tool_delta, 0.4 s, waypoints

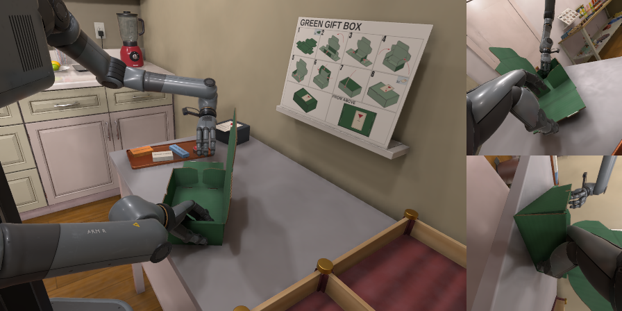R -53 501 554, 69 72 7, -2 -8 100, 4, tips 16 34 123, 24 54 125, 6 54 124, -13 54 122. L -88 450 924, 3 91 -41, -7 42 91, 75, tips 17 -1 124, 28 -92 125, 6 -93 125, -17 -93 121. Base. Camera 529, 2 45 89, 100 -4 0

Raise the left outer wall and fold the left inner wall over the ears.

R500500500500500500496t504529487i499484493m500494497r500494498 L500505501502501502499t500500500i500500500m500500500r500500500 B500500500
